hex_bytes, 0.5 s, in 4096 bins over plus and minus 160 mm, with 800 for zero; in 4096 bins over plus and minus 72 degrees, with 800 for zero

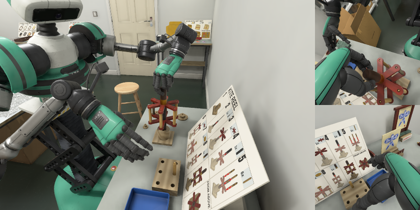R -64 325 370, 57 75 32, 48 1 -88, 96, tips 15 -12 123, 21 106 124, 4 106 125, -13 107 122, -28 104 102. L 15 300 605, 0 100 1, 72 -1 69, 20, tips 15 -28 124, 23 -64 126, 6 -62 125, -10 -40 64, -21 -39 59. Base. Camera 549, -2 52 86, 100 3 0

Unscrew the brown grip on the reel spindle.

8008008007FC8008060008008008008008008008008008008008008008008008008047FF803804809550F888127DC7FD7FE8237F87F78207F88028017C98007F87D4800800800
